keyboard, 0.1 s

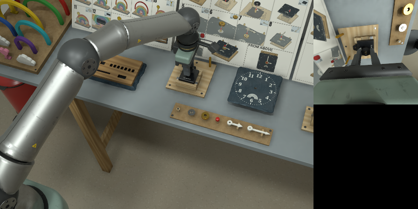R 6 1072 822, 0 100 0, -37 0 -93, 27. Camera 1150, -8 84 54, 100 9 0

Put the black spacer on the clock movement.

> f6 x7
